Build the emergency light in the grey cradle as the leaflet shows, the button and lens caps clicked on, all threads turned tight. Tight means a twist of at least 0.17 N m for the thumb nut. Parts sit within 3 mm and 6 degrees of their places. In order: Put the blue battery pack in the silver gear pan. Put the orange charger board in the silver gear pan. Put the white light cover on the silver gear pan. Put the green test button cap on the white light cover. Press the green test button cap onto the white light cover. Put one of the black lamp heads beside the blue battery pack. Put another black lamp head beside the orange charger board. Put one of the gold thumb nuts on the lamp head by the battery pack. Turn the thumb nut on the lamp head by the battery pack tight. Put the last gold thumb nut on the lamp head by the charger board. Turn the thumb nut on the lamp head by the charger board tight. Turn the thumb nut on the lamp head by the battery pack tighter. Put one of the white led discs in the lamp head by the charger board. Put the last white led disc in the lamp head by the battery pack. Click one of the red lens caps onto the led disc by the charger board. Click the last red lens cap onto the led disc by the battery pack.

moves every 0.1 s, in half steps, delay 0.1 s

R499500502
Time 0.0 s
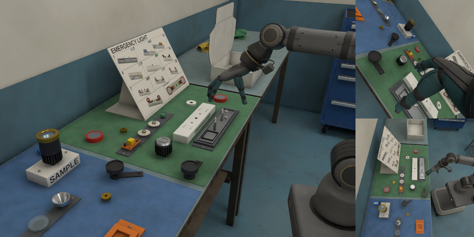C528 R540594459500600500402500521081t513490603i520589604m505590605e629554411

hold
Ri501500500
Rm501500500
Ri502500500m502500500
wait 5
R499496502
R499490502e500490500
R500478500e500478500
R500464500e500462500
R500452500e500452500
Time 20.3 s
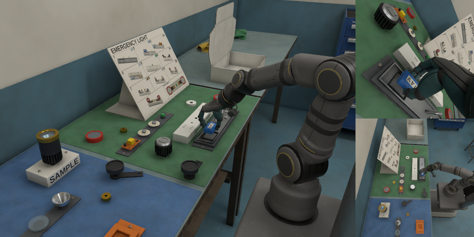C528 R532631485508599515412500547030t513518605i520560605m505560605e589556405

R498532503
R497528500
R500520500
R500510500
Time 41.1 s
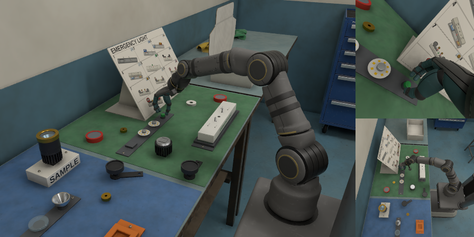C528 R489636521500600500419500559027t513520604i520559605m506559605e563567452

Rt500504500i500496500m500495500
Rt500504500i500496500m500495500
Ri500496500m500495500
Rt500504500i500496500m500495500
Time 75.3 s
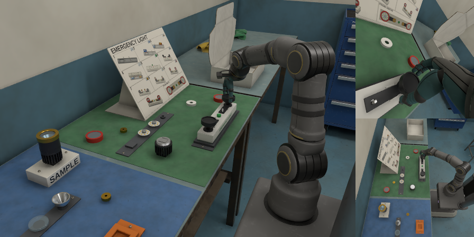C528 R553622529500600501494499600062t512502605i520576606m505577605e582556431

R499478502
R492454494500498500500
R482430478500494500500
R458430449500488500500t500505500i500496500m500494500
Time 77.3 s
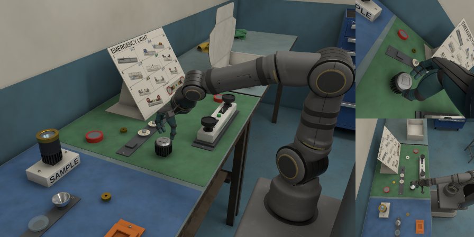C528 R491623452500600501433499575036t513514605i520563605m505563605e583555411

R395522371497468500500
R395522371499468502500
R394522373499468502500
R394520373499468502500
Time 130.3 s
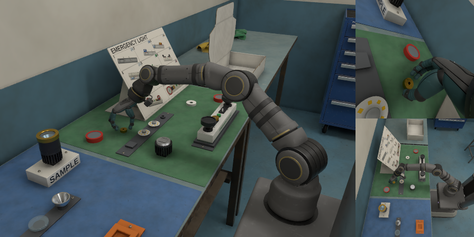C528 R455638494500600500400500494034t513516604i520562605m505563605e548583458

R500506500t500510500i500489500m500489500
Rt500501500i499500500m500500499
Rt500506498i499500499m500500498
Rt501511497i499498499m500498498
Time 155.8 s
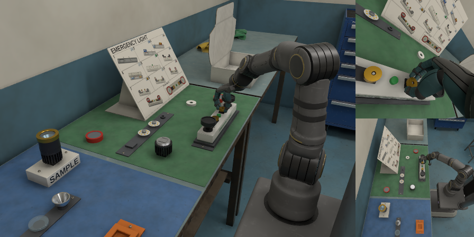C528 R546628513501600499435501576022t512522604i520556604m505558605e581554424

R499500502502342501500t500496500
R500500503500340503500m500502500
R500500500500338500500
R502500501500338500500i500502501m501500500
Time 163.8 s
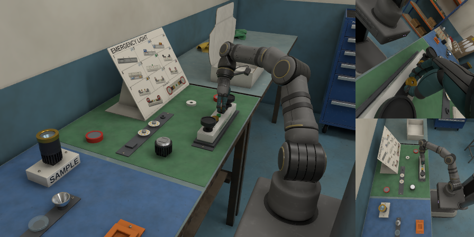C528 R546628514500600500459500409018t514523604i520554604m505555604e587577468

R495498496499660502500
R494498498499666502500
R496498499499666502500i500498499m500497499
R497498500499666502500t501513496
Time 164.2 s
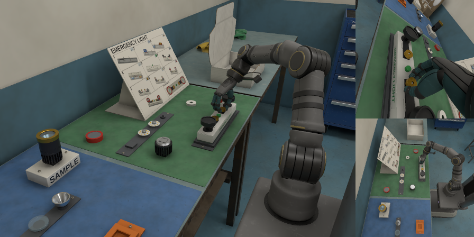C528 R546628513501600500406501465019t513522604i519553605m505554604e592564453

R498498499502666501500t502514496
R500500500502662501500
R501498498502656501500
R500498500503646502500e434496402
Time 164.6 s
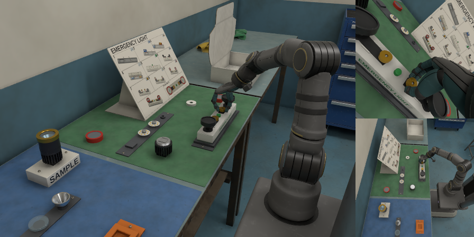C528 R546628513501600500413501550019t513523604i520553604m505555604e585555431

R500496500503636502500i499497500m499493498
R502498501504590501500t501505499i499498500m500496499
R502500501502514501500t500499500i500499499m500499499
R502500501502440501500t499498500i500500499m500500499
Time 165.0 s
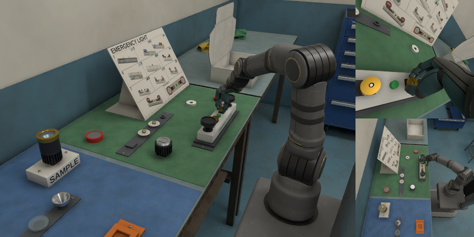C528 R546628513500600499468501595018t514526604i520555605m505557605e575555418

R502502501500390500500t499497500i500501499m500501499
R500502503500366500500t499497500i500502500m500501500
R499502502502354501500t500497500i500502500m500502500
R498500503502346501500t500496500i500503500m500503500
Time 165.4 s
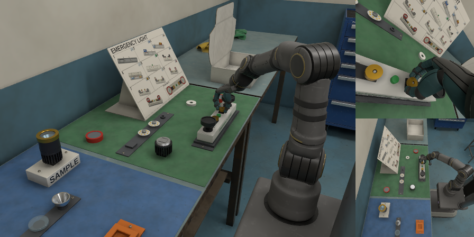C528 R546628513501600499432501574022t513522604i520556604m505559605e582555424

R499500502502340501500t500496500
R502500501502338501500e554558642
R502500501499338502500
R502500501499340502500i500501501m500499500
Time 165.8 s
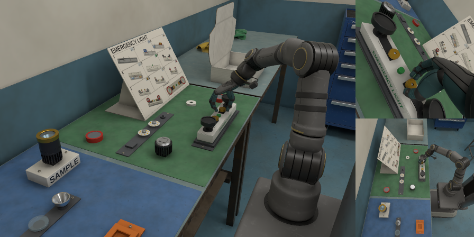C528 R545628513501600500400501497030t513518604i520559604m505562605e590559444

R502500501500340500500i500496501m500494500
R502502501500342500500t500499501i500491501m500489501
R500500500498380499500t500502500i500501500m500501500
R500500500498428499500t500509499i500500499m500500499
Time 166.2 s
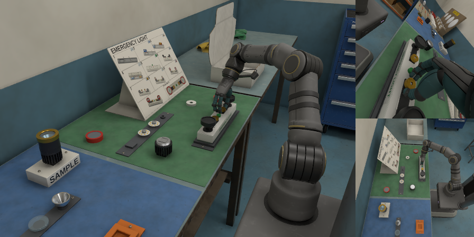C528 R546628513499600501439500421027t513517604i520556605m505557605e591573464

Rt500503500i500496500m500496500
Rt500504500i500496500m500496500
Rt500498500i500496500m500496500
Rt500503500i500499500m500500499
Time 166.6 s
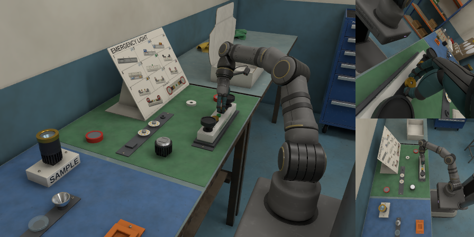C528 R546628513500600500466500406021t513520604i520553605m505554605e587578469

Rt500508498i499497499m500498499
R500500500501502498500t501514497i499495498m500495498
R500500500501538498500t501514496
R500498500500586500500t501514496i499494498m500495498
R500498500500630500500t501514497
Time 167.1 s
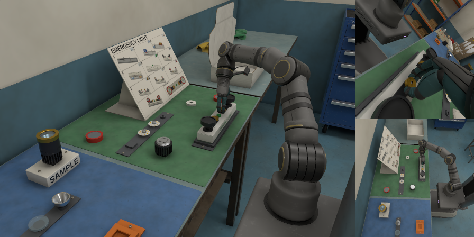C528 R546628513500600500463500407019t513521604i520552605m506552604e587577469

R500498500499652502500t501513497
R500498500500660500500t502513497m499495498
R500498500500662500500
R502500501500664500500
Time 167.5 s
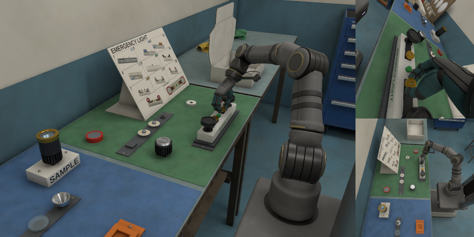C528 R546628513500600500410500456018t511521604i520552605m506552604e593566455

R502500501502664501500
R503500500502660501500
R503500500502656501500
R503498500502648501500e442490396
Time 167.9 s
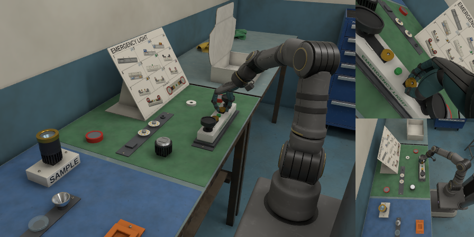C528 R546628514501600500409501541018t511522604i520552605m505553604e586556434

R501496498502640501500t505512497m500493497e428500413
R500498500503616500500t503508498i499495499m500495498
R498498499503544500500t500502500i500498500m500498500
R498500499501468498500t499499500i500499500m500500499
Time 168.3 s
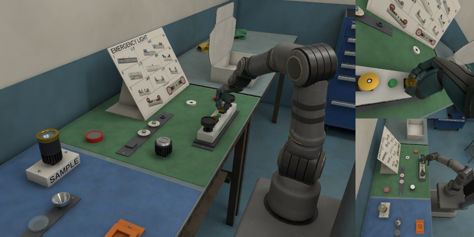C528 R546628514500600499464500593018t512523604i520554605m505554605e577555419

R498500499500404500500t499498500i500500499m500501500
R497502500500372500500t499497500i500501499m500501499
R496502502500354500500t499497500i499501499m500501500
R496500502502346501500t500495500i499505500m500505500
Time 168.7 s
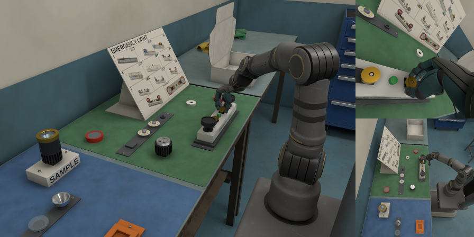C528 R546628513500600499439501579022t511521604i521556605m505556605e581554423

R499498502502342501500t501496500i500506500m500506500
R499498502500338503500
R500500500500338503500t501499500m501502500e545570643
R502502501500338500500
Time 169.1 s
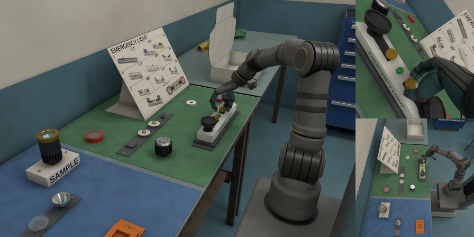C528 R546628513501600500400501506032t511517604i520561605m505562605e590559442

R503502500500340500500t501506500i500495500m500495500
R503500500498340499500t501511500i500490500m500490500
R500500500498362499500t501511500i500489500m500489500
R498500499498408499500t501502500i499501500m500501500
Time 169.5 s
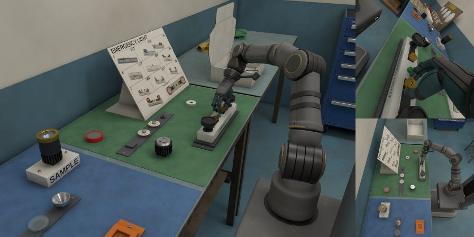C528 R546628513500600501432500427025t512520604i520558605m505558605e592572463

Rt500505498i499503499m500502499
Rt499510497i499500499m500500498
Rt500510497
Rt500513496i500495499m500495498
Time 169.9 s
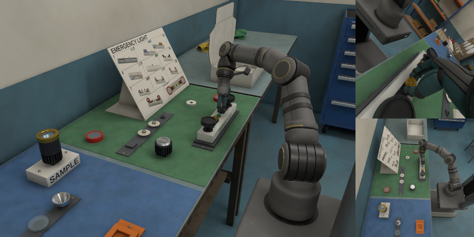C528 R546628514500600500466500406021t514523604i520556605m505556604e587578470

R497498498500506500500i500495499m500495499
R495498496500544500500
R494498498500592500500
R494498498500634500500
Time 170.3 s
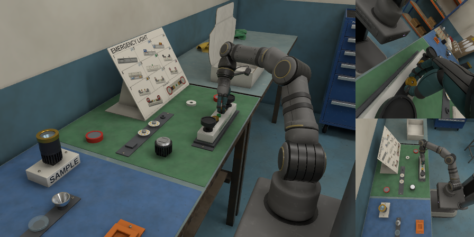C528 R546629514500600500458500409018t514524604i520554604m506555604e587578469

R494498498500656500500
R497498498500664500500
R497498498500666500500
R498498499499668502500i499498499
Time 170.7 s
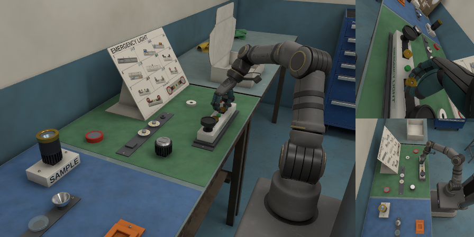C528 R546628514501600500406501467018t513523604i520553604m506554604e593566455

R498498499500666503500
R500500500502664501500t503514497
R500500500502658501500
R502498501502652501500e438490395
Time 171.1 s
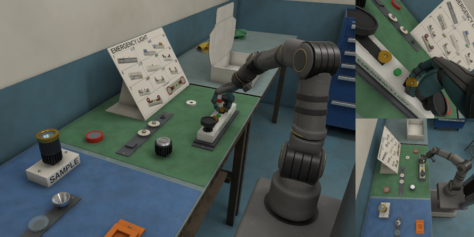C528 R546629513501600500414501551018t512523604i520554604m506555604e586556433

R500496500503646502500e420502411
R500498503503612502500t503507498i500498500m499496499
R500500503504536501500t499500500i500499500m500498500
R500500503502458501500t499498500i500501500m500499499
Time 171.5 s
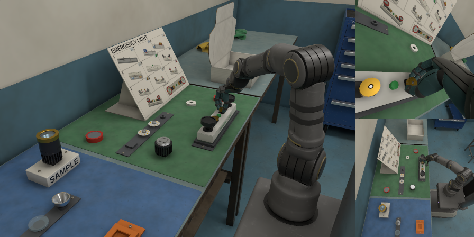C528 R546628513500600500470500595018t513525604i520555605m506557605e576555418

R502500501500404500500t499497500m500501499
R500502503500380500500t500497500i500502500
R499502502500370500500t500497500i500503500m500502500
R499502502502368501500t500496500i500504500m500504500
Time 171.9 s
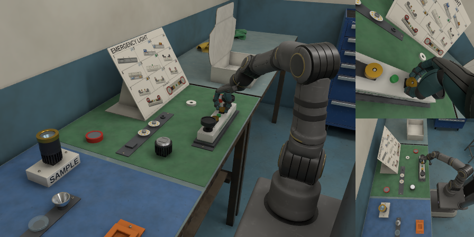C528 R546628513500600499431501572023t512521604i520556605m506558605e581555423

R499500502502368501500t500496500e565528612
R499500502502368501500t500505500i500497500m500496500
R502498501500368500500t501505500i500491501m500489501
R502500501500380500500t500503500
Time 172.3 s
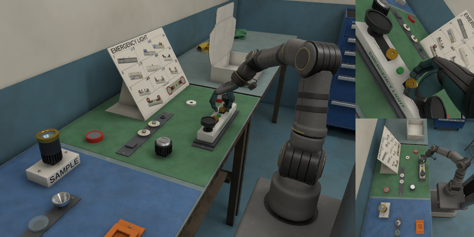C528 R546628513500600500400500508026t512520605i520558605m506559605e590558440

R502500501500416500500t500504499i500503500m500503500
Rt500508498i499504499m499504498
Rt500513496i499501498m499501497
R497500500t500512497
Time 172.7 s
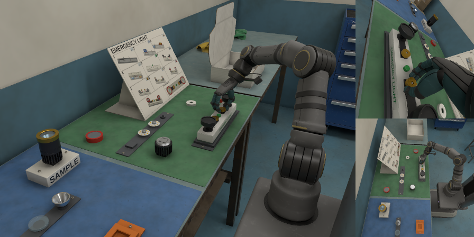C528 R546628514500600501407500464022t514523604i520556605m505557605e595565454

Rt500512497i500496499m500495499
R494500501500502500500
R493498499500534500500
R492498501500580500500
R493498499500622500500t499512497m500497499
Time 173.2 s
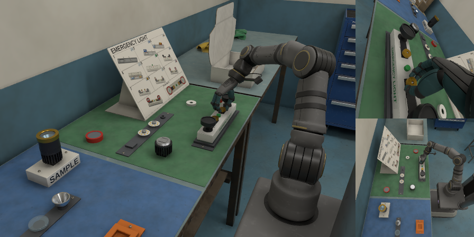C528 R546628514500600500406500465018t514524604i520555604m505556604e595565454

R494500501500646500500
R496500499500654500500t502513496
R497500500500656500500t505514496
R498500499502654501500t508513496
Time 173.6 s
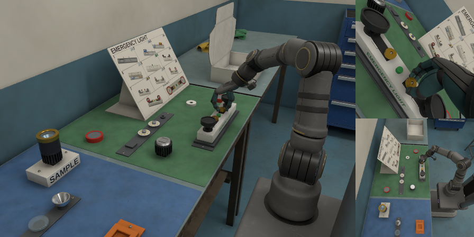C528 R546628514501600500405501532019t509523604i520554604m505555604e588557436

R498498499503648502500t509513497e423496401
R497498500503622502500t506507499i499499500m500499500
R498500503503576502500t498500500i500499500m500498500
R499502504502516501500t498499500i500501500m500499499
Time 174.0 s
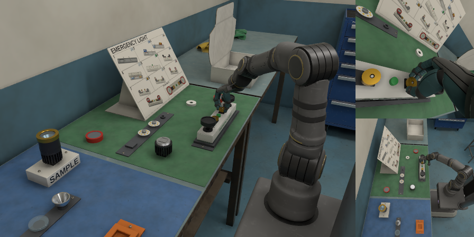C528 R546628513500600499456501590019t510525604i520555604m505557605e578555420

R499502502500452500500t498498500m500500499
R500502500500404500500t499498500i500503500m500501500
R499502502500374500500t500498500i500503500m500502500
R499500502502360501500i500501500m500502500
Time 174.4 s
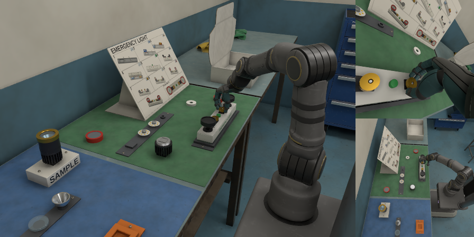C528 R546628513500600499449501586023t508522604i520556604m505557604e579555421

R498500503502354501500t500498500e575524615
R500500503503374502500t501498500i500501500
R502500504502416501500i500501500
R503498502502458501500
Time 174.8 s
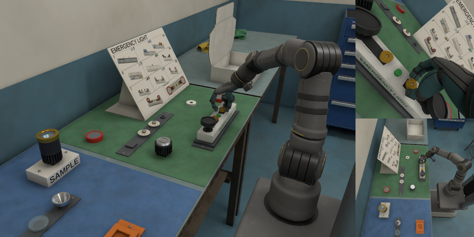C528 R545628513501600500404501527027t508519604i520557604m505559604e590557438

Rt501500500
Rt502499500i500501501m500501501
Rt503499500
Ri500502500
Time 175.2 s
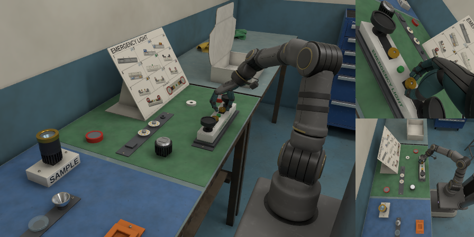C528 R546628514500600500400500509029t510518604i520559605m505560605e592559442

Rt502500500i500501500
R502500501t502502500i500498500m500498500
R502502501t501508500i500492500m500492500
Rt501503500i500498500m500499500
Rt501511498i499496499m500495498
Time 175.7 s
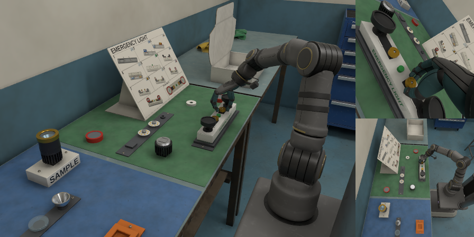C528 R546628514500600500400500509022t513521604i520556605m505556605e593559442

Rt502519494i498493498m499492496
Rt503527490i498488496m499487495
Rm499489496
R497500500500508500500t502525490i499488496m500489496
R497500500500516500500m500489496
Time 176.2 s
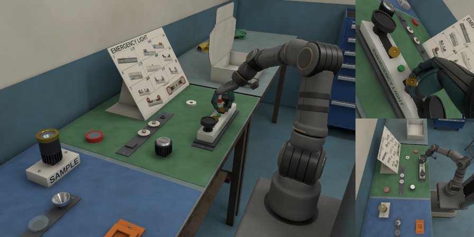C528 R546629514500600500400500510017t513525604i520555605m505554604e593559442

R497500500500524500500
R497500500500528500500
R497500500500530500500
R497500500500530500500
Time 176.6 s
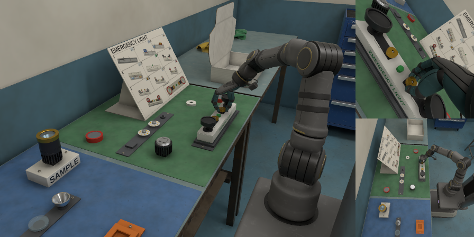C528 R546629514500600500402500520017t512525604i520554604m505554605e591558440

R499500502500530500500
R499500502500530500500
R498500503500530500500t506526490m500488495
R498500503500532500500
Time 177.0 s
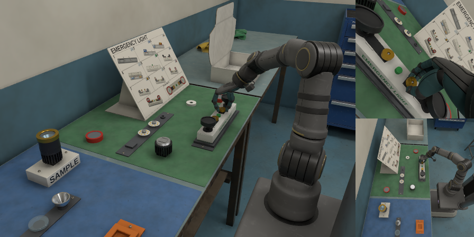C528 R546629514500600500406500535016t510525604i521553604m505554605e589556435

R498500503500532500500
R499500502500532500500t508526490
R499500502500530500500
R500500503500530500500t510526489
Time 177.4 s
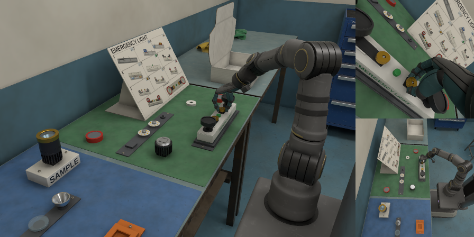C528 R546629514500600500413500550016t508525604i521552604m506554605e586555431

R500500503500530500500
R500500503500532500500
R500500503500532500500t512526489
R500500503500532500500
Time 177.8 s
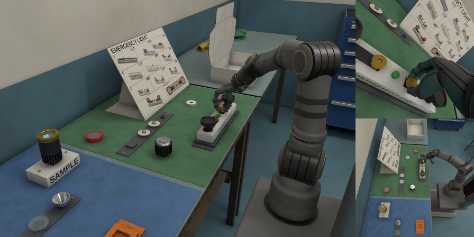C528 R546629513500600500422500563016t507525604i521552604m506555605e584555428

R499500504500524500500t514526489m498486494
hold
Rt516526489i497491497m498485493
hold
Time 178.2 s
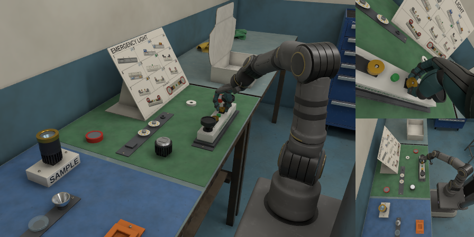C528 R546629513499600500431499572016t506525603i521551604m506556605e582555425

Rt517527488m499486494
hold
Rt508516495i499493498m500494498
R496498499t500501500i500499500m501500500
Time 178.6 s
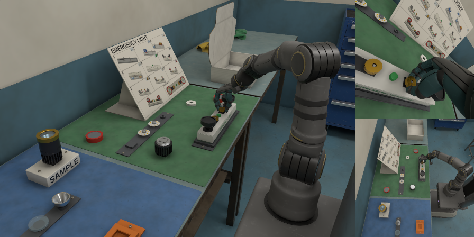C528 R547629514500600500432500573016t510525604i520554605m505552604e582555425

Rt499499500i500501500m500502500
R497498498t500499500m500502500
Rt501499500i500502500m500502500
Rt501498500i500502500m500503500
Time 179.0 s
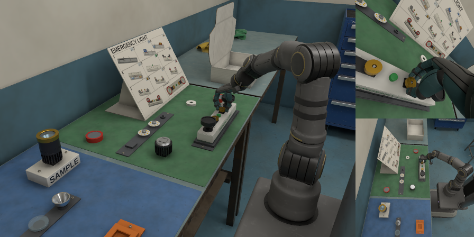C528 R546628514500600500432500573020t508523604i520555605m505555604e582555425

Rt503494500i500505500m500506500
Rt504494500i500504500m500507500
Rt504497500m500504500
R499500502500496500500m500500501
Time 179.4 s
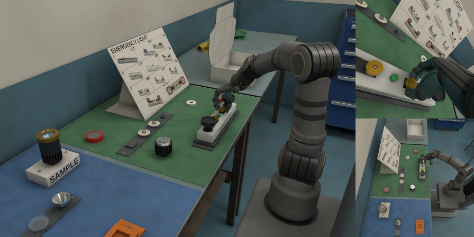C528 R546628514500600500432500573029t510518604i520559605m505560605e582555425

R500500503500468500500
R500500503500432500500
R500502503500400500500
R500502503500388500500t500502500i499498500m500498500e561524597
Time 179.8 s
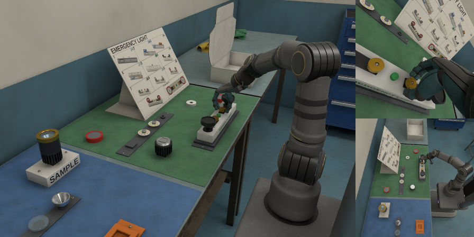C528 R546628514500600500423500564031t512517604i521560605m505561605e584555428

R500502503500412500500t500507500i499493500m500492500
Rt500511500i500490500m500495500
Ri500495500m500494499
Rt500499500i500499500m500499500
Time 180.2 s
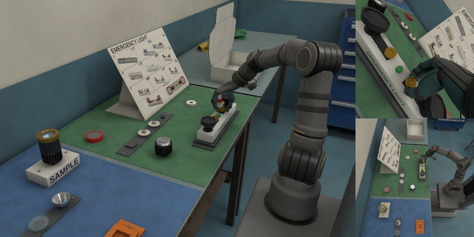C528 R546629514500600500402500518021t513522604i520555605m505555606e591558440

Rt501508497i499495498m500494498
Rt502519493i498490496m500490496
Rt503527489i498486495m500487494
Rt502520493i498490497m500491496
R498500499500508500500m500492497
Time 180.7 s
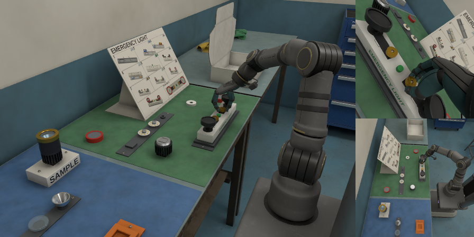C528 R546629514500600500401500516017t512524604i520554605m505553605e592558441

R498498499500516500500t503521492i498489496m499491496
R498500499500522500500t503524491i498487496m499490496
R498500499500526500500t504523491
R498498499500526500500t504517494i499491497m500493497
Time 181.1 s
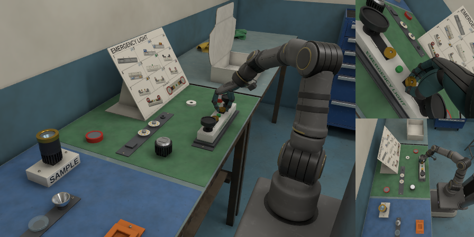C528 R546629514500600500403500524017t511524604i520554605m504553605e591558439

R500500500500528500500t505520493i499489496m500491496
R499498502500526500500t506523492i498488496m500490496
R499500502500528500500t507526490i498487496m500489495
R499498502500528500500
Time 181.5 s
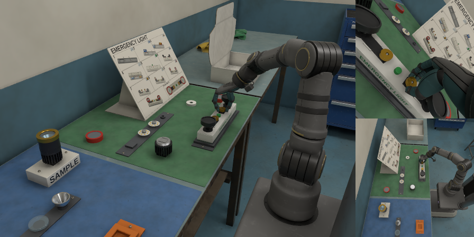C528 R546629514500600500407500538017t511524604i520553605m504553605e589556435

R499500502500528500500
R499500502501528498500m500488495
R499500502500528500500
R499500502500528500500
